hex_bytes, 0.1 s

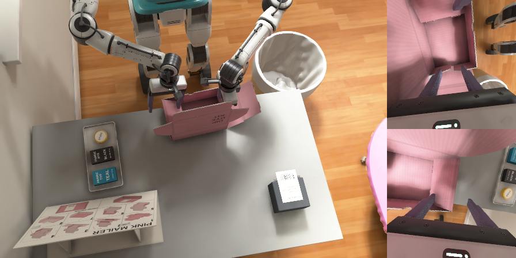R -91 1251 538, -14 97 -17, -96 -18 -23, 104. L 142 1236 544, 0 100 -1, -20 1 98, 61. Base. Camera 2083, 2 94 33, 100 -2 0

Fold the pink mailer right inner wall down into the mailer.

7F77F98508057F67FD80A80080080080080080084F800800800
